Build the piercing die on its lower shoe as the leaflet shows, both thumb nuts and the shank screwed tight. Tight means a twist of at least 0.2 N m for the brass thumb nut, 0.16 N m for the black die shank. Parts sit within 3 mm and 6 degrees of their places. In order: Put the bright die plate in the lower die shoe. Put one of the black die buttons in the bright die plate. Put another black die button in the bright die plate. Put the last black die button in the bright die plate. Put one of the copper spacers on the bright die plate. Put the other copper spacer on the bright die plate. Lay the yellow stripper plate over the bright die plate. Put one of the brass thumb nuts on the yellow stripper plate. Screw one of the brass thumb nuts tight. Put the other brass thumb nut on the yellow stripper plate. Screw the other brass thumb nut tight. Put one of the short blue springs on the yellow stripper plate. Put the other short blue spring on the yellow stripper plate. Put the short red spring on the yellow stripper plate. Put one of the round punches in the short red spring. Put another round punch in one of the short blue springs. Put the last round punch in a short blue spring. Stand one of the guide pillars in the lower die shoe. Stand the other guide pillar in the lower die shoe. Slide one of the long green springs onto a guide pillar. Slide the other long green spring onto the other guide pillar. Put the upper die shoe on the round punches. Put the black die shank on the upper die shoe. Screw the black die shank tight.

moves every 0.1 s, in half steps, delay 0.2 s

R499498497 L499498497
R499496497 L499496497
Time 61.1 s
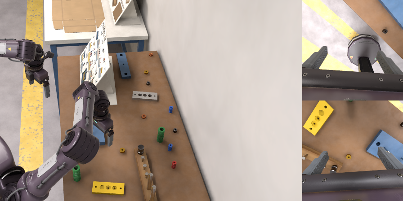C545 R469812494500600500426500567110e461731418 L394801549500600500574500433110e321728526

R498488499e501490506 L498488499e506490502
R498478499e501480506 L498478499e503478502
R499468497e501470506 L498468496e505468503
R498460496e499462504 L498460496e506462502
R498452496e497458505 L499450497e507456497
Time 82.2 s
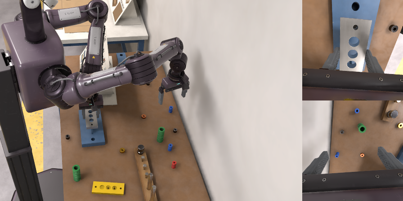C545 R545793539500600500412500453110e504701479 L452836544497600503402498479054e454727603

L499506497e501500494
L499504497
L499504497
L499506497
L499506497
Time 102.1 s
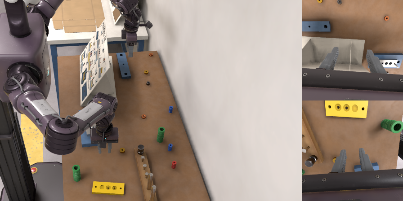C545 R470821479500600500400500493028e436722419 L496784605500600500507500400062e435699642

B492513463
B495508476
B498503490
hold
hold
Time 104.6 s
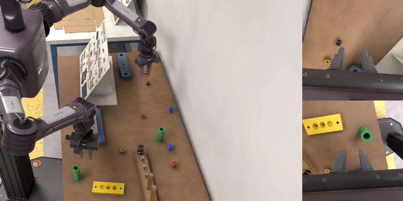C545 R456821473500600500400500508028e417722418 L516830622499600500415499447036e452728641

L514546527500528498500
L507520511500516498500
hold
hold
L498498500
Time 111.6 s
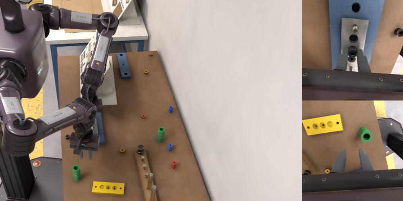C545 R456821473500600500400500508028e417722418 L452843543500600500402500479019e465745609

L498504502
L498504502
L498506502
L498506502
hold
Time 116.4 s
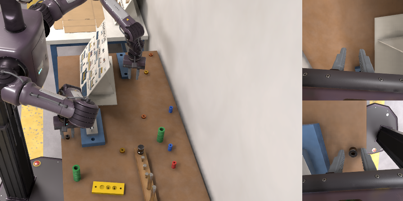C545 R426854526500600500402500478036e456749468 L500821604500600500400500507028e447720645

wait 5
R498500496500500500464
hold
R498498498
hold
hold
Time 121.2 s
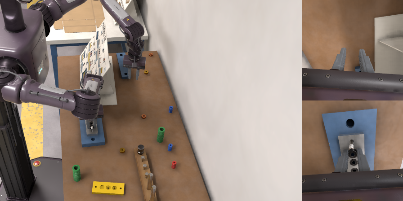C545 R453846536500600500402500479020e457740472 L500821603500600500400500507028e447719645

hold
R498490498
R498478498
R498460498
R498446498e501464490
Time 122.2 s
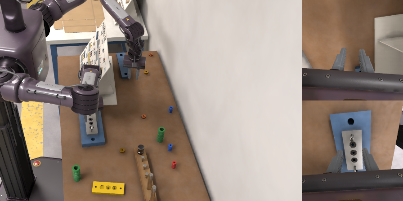C545 R454832536500600500402500479042e457732470 L500821604500600500400500507028e447719645

hold
hold
B502505500
B506516500
B510528499
B514538499
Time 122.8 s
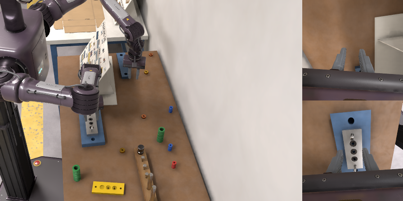C545 R454832537500600500402500479042e458732470 L501821604500600500400500507028e448720646

B516544499
B516544499
B514539499
B511530500
B506517500
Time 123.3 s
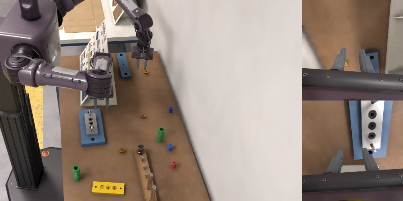C545 R464832559500600499402500480042e466732490 L511822627500600500400500508028e457720665

hold
hold
hold
hold
R501500508
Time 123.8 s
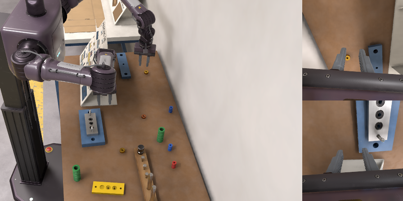C545 R466832563500600500402500480042e470732497 L513821631500600500400500508028e461719673

hold
hold
hold
hold
hold
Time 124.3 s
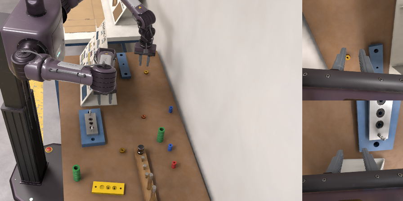C545 R467832565500600499402500479042e470732498 L514822632500600500400500508028e461720674

R522506500500500500497
R550516502500500500497
R579526503
R601534503
R610536500e505516534 Le504500496
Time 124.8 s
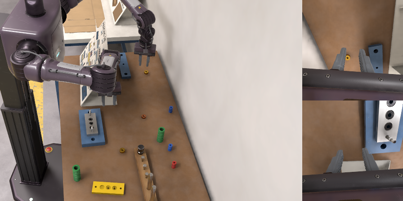C545 R477835565500600499402500480039e470733499 L514821632500600500400500508028e461720673

R614536500502498498500e506516546
R613534502e505522558
R604532501
R582526501
R556518499
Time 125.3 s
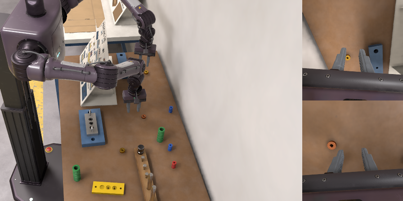C545 R506845566500600500402500479039e471737509 L514821632500600500400500508028e461719673

R528508500
hold
hold
hold
hold
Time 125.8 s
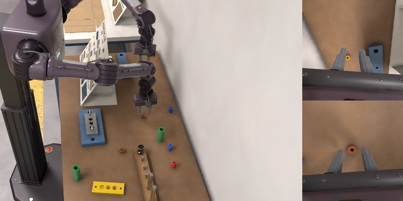C545 R517848566500600500402500479039e471742519 L514821632500600500400500508028e461719673

hold
R498506500
R498514502
R496524502
R496528502
R498522500
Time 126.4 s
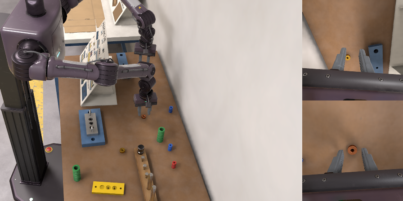C545 R517850567500600500402500479039e470744520 L514821632500600500400500508028e461719673

R498514498
hold
hold
hold
hold
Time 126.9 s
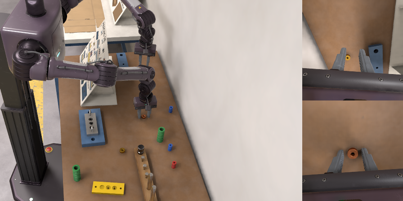C545 R517856567500600500402500479039e469747523 L514821632500600500400500508028e461719673

hold
R496498496
hold
hold
R496498498500500500461
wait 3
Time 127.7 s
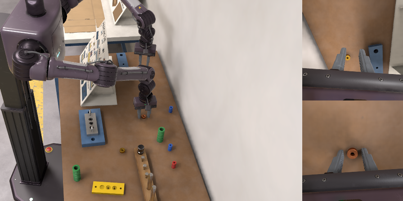C545 R517855567500600500402500479036e470747522 L514821632500600500400500508028e461719673

hold
hold
R496496498
R496486498
R492474495
R463458489
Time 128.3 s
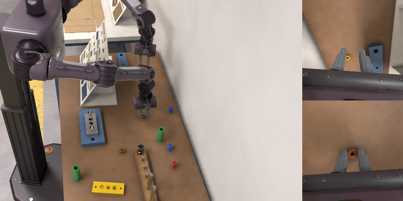C545 R517854567500600500402500479022e470747522 L514821632500600500400500508028e461719673

R431446486
R404446482e501456426
R386452478e498460432
R378458479
R376464479
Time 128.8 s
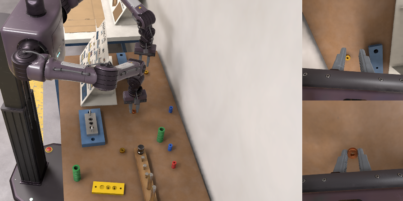C545 R500843564501600500402501479022e471738508 L514821632500600500400500508028e461719673

R376468479
R376470479e491488465 Le505500493
R376476479e494490476 Le505500493
R382480478e495498486
R408488482e497506492
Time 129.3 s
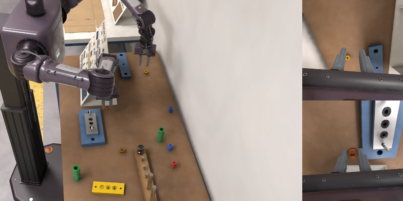C545 R467834558501600500402501479022e469732493 L514821632500600500400500508028e461719673

R437498488e502508500
R465502493
hold
hold
hold
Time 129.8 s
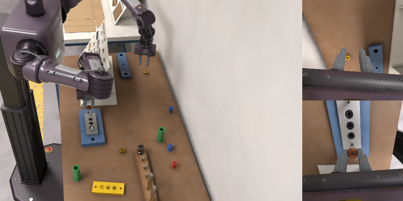C545 R449832555500600500402500479022e468733491 L514821632500600500400500508028e461719673

hold
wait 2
R498500498
R498502500
hold
hold
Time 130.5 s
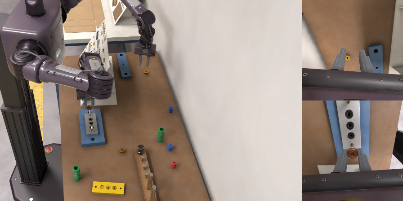C545 R449832555500600500402500479022e468733491 L514821632500600500400500508028e461719673

hold
R498500498
R500504500
R500508502
R500510502
R500506500500502500500
R498504498
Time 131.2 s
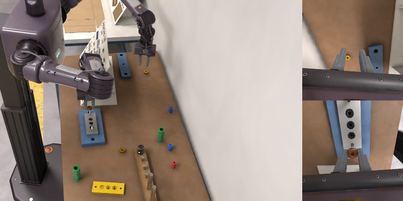C545 R449833556500600500402500479022e468734492 L514821632500600500400500508028e461719673

R496504498
R498504498
R498502498
R498504498
R498508498
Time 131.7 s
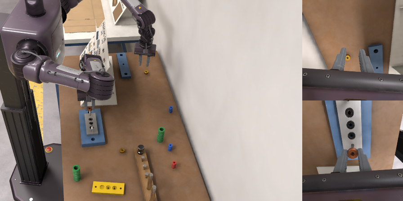C545 R449835556500600500402500479022e469735492 L514821632500600500400500508028e461719673

R496508498
R496508498
R498510498
R498512498
R498510498
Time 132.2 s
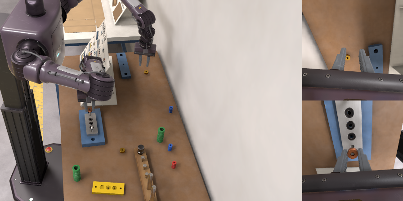C545 R449837556500600500402500480022e469737493 L514821632500600500400500508028e461719673

R498510498
R498510498
R498510498
R498510498
R498510498
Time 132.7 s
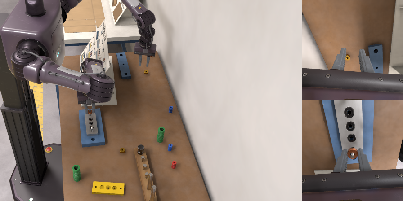C545 R449841556500600500402500479022e469739493 L514821632500600500400500508028e461719673

R496510498
R496510498
R498510498
R498510498
hold
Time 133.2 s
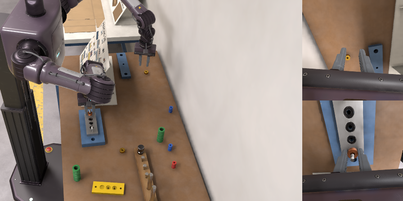C545 R449844556500600500402500479022e468741493 L514821632500600500400500508028e461719673

hold
R498500498500500500510 L498498498500500500512
hold
hold
hold
hold
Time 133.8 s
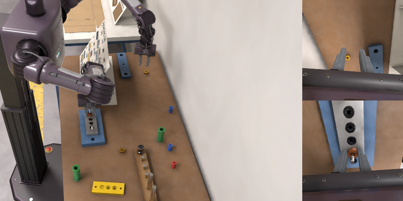C545 R449845556500600500402500479026e468742494 L514821632500600500400500508028e461719673

hold
L496498500
R498488498 L499492514500490500500
R498470498 L505480536498476500500
R503446486e498460476 L510468565496460498500
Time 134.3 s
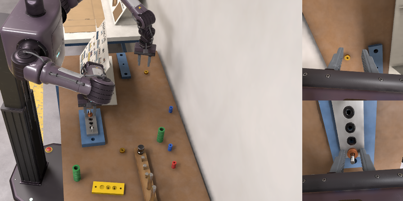C545 R449845556500600500402500479032e468742494 L514821632500600500400500507040e461719673

R509424467502504500500e487442449 L514458591496446498500
R518424436500508500500e469440418 L517452603496438498500
R528440407500510500500e446448394 L519450607496434498500
R535458391500512500500e428460384 L519452607496432498500
R536468384500512500500e414474391 L520454609496432496500
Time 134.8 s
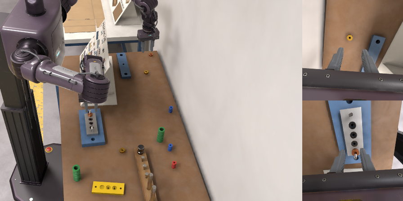C545 R453828546500600500401500483032e465731483 L518811655502600496408500461040e451719682

R538476384500512500500e407482404 L522454613496432496500
R538484386500514500500 L520460617498432496500
R540490384498514500500 L520472615500432496500
R540494382498512500500 L520486611499432494500
R538498384500512500500 L515530577500452496500
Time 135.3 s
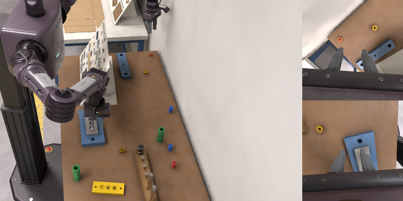C545 R465821511500600501400500497032e436724449 L524799690509599495458500409040e445720687

R536500388500514500500e441506473 L505582530
R528502407498512500500e465502485 L500610502
R520502434498508500500e483504493 L498614496
R511502463e496502498 L498616496
R503498486 L496614496
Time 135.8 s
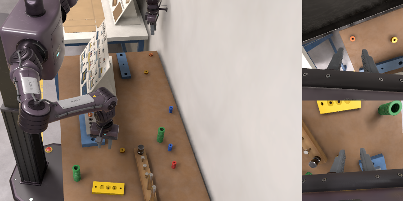C545 R474821486500600501400500507032e421726442 L526817701511599497479500402040e448726686

R498498498 L496596496
R498500500500500498500 L496574496
L497548494500500498500
L498524496
L498510498
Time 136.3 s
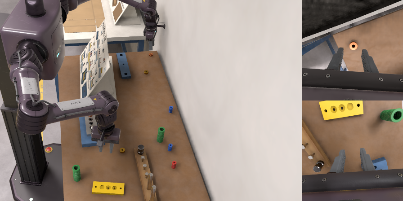C545 R476821483500600500400500508032e419727442 L526843701511599497478500402040e453738683

L498510496
L496510496
L496510498
L498506500
hold
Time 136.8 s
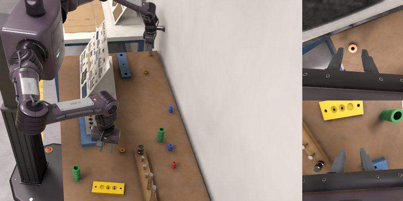C545 R476821483500600500400500508032e419727442 L526847700512599497478500402040e454741681

hold
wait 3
L496496496
hold
hold
L496506496503500506500
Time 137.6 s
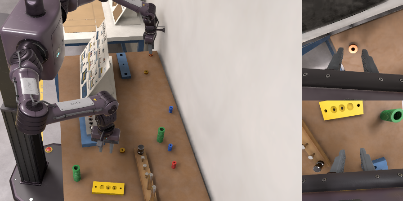C545 R476821483500600500400500508032e419727442 L526848700512599497478500402040e454742681

L494516497503500514500
L496526496503500516500
L496530496503500514500
L496522496503500508500
L496512498
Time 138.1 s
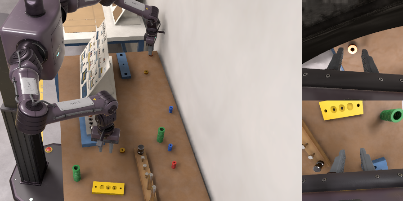C545 R475821483500600500400500508032e420727442 L526852700504600499478500402040e461746674

hold
L494500499
hold
hold
L496496498500500500460
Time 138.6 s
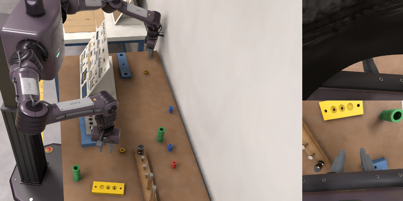C545 R475821483500600500400500508032e419727442 L526855700500600500478500402040e464751668

hold
hold
hold
hold
hold
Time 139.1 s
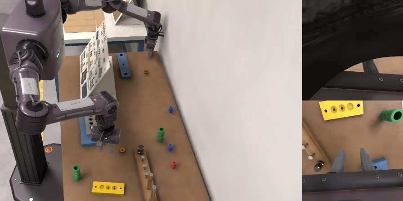C545 R475821483500600500400500508032e419727442 L526855700500600500478500402025e464751668

hold
L496486498
L495472494
L488446483
L481424466
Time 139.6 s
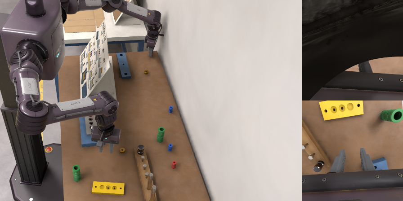C545 R476821483500600500400500508032e419727442 L526854700500600500478500402023e464750669

L475412446
L472412432
Re506500501 L469414426500500502500e468454527
L471422426e477462516
Re508496503 L477442440
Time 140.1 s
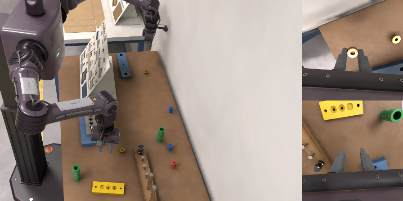C545 R475821483500600500400500508032e419727442 L520830685501600500478501402023e451732685

L480460458
L490478479
L493494495
hold
hold
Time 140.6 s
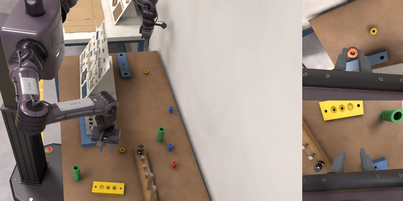C545 R476821483500600500400500508032e420726442 L517821675500600500478500402023e448728687

hold
hold
B501496500
B504485500
B508471501
B511459501
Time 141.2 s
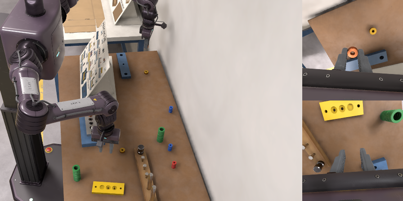C545 R476821482500600500400500508032e420726441 L517821674500600500478500402023e448728686

B512455501
B512459501
B509470500
B504485500
hold
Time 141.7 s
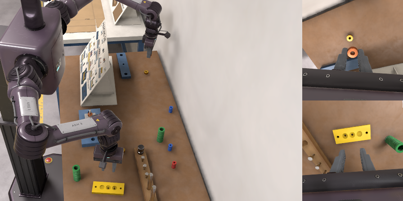C545 R481822458500600501400500508032e424727420 L521820650500600501479501402023e452727666

hold
hold
R499502492
hold
hold
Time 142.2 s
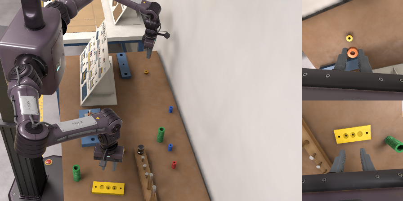C545 R480821460500600500400500507032e425726417 L521821652500600500479500402023e452728662

hold
hold
hold
L488492481500506500500
L480486454500512500500
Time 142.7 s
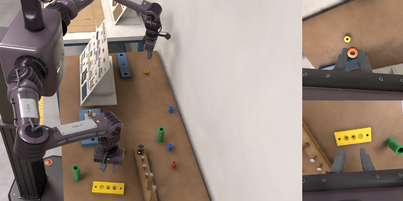C545 R481821458500600500400500508032e425727417 L521821650500600500479500402023e452728662

L470484426500518500500
L458484405500524500500
L451486396500526500500
L449488392498528500500e517492487
L447492392498528502500e525488482
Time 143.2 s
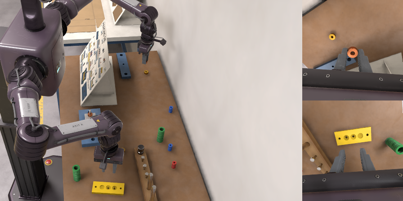C545 R481821458500600500400500507032e425726417 L514818632500600501463501407023e450727663

L447492394500528500500e530492477
L445494394500530500500e536480471
L443496394498530500500e541474462
L443496394498528500500e548484452
L439498397500528502500e553488443
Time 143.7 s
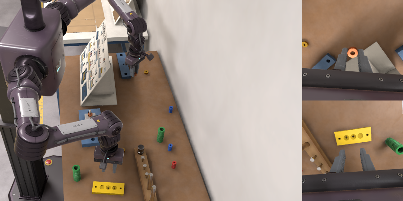C545 R481821458500600500400500507032e425726417 L500816602500600501439501421023e456724658

L437500397500528502500
L439500399498528500500
L437504401498530500500
L433506399498530500500e552490401
L433508401498528500500e545476390
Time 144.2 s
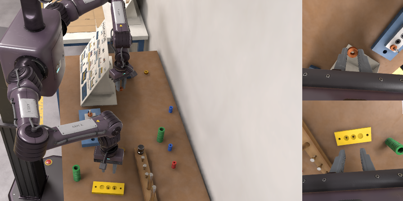C545 R481821458500600500400500507032e425727417 L484816573500600500420500440023e470721643

L432512403498528500500e537488387
L432518407500528500500e530510385
L432522409500528500500
L435532415498526500500
L439544425498522500500
